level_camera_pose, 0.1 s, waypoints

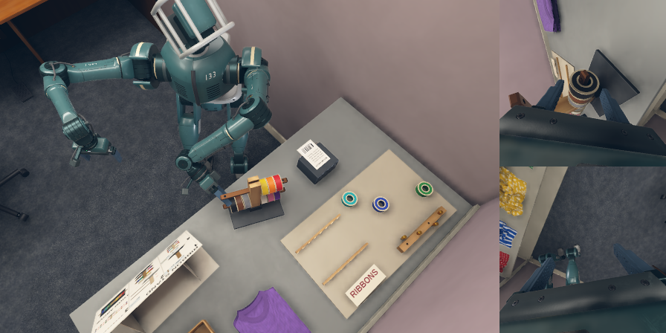R -559 1112 539, 0 100 0, -100 0 6, 110. L -100 1168 395, 67 54 -51, -18 79 59, 68. Base. Camera 1274, -1 91 41, 100 1 0
R360778385500600500400500506110 L475792349567554449482579559068 B500500500

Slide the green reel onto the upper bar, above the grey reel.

L473787354567554449482579559068
